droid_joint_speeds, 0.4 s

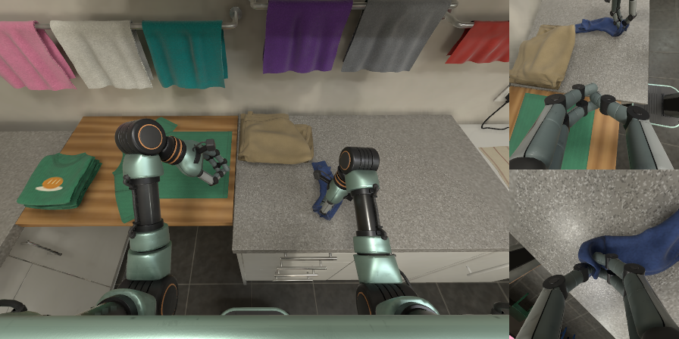R joints 10 3 98 11 -112 39, 450 -226 198, -7 12 -99, 80 -58 -13, 0, tips 0 -6 146, 12 6 147, -12 7 146. L joints 13 -5 118 31 -112 20, 485 88 363, 23 -56 -80, -97 -11 -20, 0, tips 0 3 140, 12 -3 146, -12 3 142. Torso joints 881. Base. Head 0 54. Camera 126 0 872, 58 0 -81, 0 -100 0

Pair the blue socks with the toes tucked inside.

[0.20, 0.11, -0.23, 0.13, -0.01, -0.27, 1.00, 0.000, 0.000, 0.000, 0.000, 0.000, 0.000, 0.000, 0.000, 0.000, 0.00, 0.00, 0.00, 0.00, 0.00, 0.00, 1.00, 0.000, 0.000, 0.000, 0.000, 0.000, 0.000, 0.000, 0.000, 0.000, 0.000, 0.000, 0.000, 0.000, 0.00, 0.00]
